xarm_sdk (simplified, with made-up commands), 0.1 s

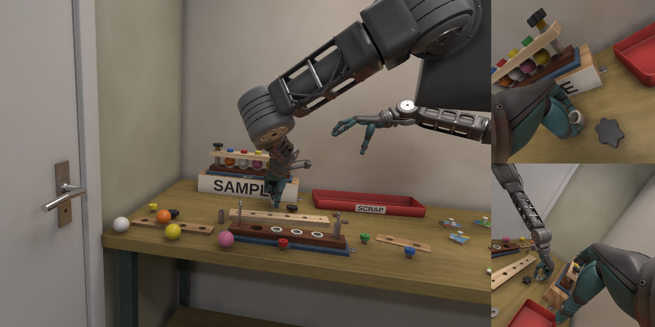R 356 -263 1097, 38 32 -87, 67 55 50, 96, tips 15 -12 123, 21 106 124, 4 106 125, -13 107 122. L 510 -62 881, 0 1 -100, -76 64 1, 13, tips 15 -27 124, 16 -66 125, 7 -43 70, -10 -40 62. Base. Camera -126 874 1263, 63 -75 -22, -76 -65 6
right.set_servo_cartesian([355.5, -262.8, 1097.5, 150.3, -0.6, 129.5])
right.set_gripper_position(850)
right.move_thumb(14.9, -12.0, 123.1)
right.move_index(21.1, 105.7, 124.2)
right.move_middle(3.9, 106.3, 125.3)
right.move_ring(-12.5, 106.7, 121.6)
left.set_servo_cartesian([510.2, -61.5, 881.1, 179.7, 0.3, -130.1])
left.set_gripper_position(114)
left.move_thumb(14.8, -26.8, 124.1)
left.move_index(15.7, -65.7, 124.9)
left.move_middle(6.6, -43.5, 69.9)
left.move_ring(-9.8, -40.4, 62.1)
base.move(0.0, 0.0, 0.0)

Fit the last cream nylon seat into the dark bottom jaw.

left.set_servo_cartesian([510.1, -61.5, 882.1, 179.7, 0.3, -130.1])
left.set_gripper_position(3)
left.move_thumb(17.0, -51.2, 116.2)
left.move_index(19.0, -43.0, 116.9)
left.move_middle(6.6, -43.5, 66.9)
left.move_ring(-9.9, -40.4, 59.1)
base.move(-0.1, -0.1, 0.0)
